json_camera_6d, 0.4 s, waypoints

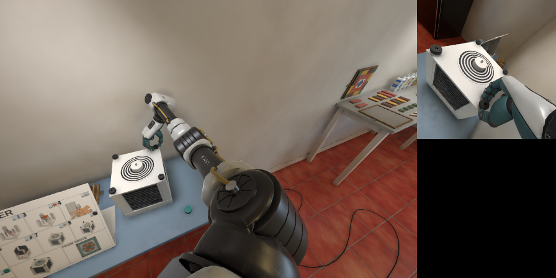R -267 35 808, 0 74 67, -81 40 -44, 24, tips 15 27 124, 24 65 125, 6 65 125, -10 40 66, -21 39 59. Base. Head -64 42. Camera 795, 0 -74 -67
{"arm": {"position": [-0.267, 0.035, 0.808], "rotation": [0.591, 0.544, -0.596, -0.807, 0.397, -0.438], "gripper": 0.024, "thumb": [0.015, 0.027, 0.124], "index": [0.024, 0.065, 0.125], "middle": [0.006, 0.065, 0.125], "ring": [-0.010, 0.040, 0.066], "little": [-0.021, 0.039, 0.059]}, "base": [0.000, 0.000, 0.000], "head": [-1.115, 0.734]}

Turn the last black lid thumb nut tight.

{"arm": {"position": [-0.267, 0.035, 0.808], "rotation": [0.591, 0.543, -0.596, -0.807, 0.397, -0.438], "gripper": 0.019, "thumb": [0.015, 0.029, 0.124], "index": [0.024, 0.059, 0.125], "middle": [0.006, 0.061, 0.125], "ring": [-0.010, 0.040, 0.066], "little": [-0.021, 0.039, 0.059]}, "base": [0.000, 0.000, 0.000], "head": [-1.113, 0.733]}
